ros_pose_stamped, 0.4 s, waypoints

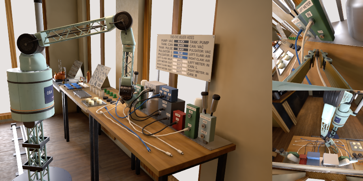R 656 336 61, -7 82 -57, 71 -36 -61, 14. Base. Camera 947 -1480 639, -12 96 -24, 99 13 2
pose: {position: {x: 0.6560, y: 0.3362, z: 0.0611}, orientation: {x: -0.812, y: -0.356, z: -0.148, w: 0.439}}
gripper: {position: 0.0143}
base: {forward: 0.0000, left: 0.0000, turn_left: 0.000}

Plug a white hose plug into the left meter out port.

pose: {position: {x: 0.6629, y: 0.3503, z: 0.0662}, orientation: {x: -0.835, y: -0.235, z: -0.173, w: 0.466}}
gripper: {position: 0.0000}
base: {forward: 0.0000, left: 0.0000, turn_left: 0.001}
